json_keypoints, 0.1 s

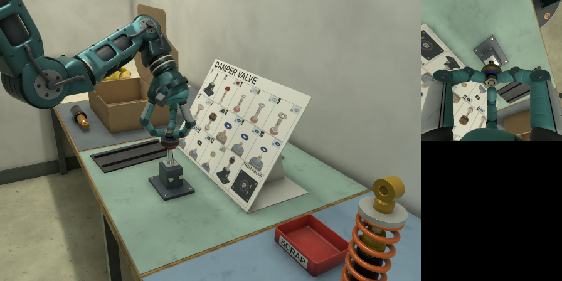R 452 67 146, 0 0 -100, -43 90 0, 25, tips 0 -21 137, 18 10 136, -18 11 136. Base. Camera 128 -654 501, 47 77 -42, 86 -51 3
{"arm": {"points": [451.8, 67.2, 265.9, 461.3, 46.8, 145.9, 442.0, 87.6, 146.0], "thumb": [0.0, -21.0, 136.7], "index": [17.9, 10.4, 136.3], "middle": [-18.2, 10.5, 136.3]}, "base": [0.0, 0.0, 0.000]}

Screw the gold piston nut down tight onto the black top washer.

{"arm": {"points": [450.9, 67.0, 265.9, 468.0, 52.4, 145.9, 433.5, 81.5, 145.9], "thumb": [0.0, -20.9, 136.7], "index": [17.3, 10.3, 136.2], "middle": [-17.9, 10.4, 136.3]}}
